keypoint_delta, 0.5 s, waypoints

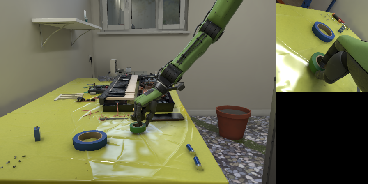R 17 300 791, -12 99 -6, -92 -13 -37, 1, tips 15 35 124, 16 57 125, 6 44 71, -10 41 62. Camera 1091, 0 22 98, 100 1 0

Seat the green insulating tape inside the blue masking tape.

R419470439501501508507503521t501510497i502489496m500500495r500501495
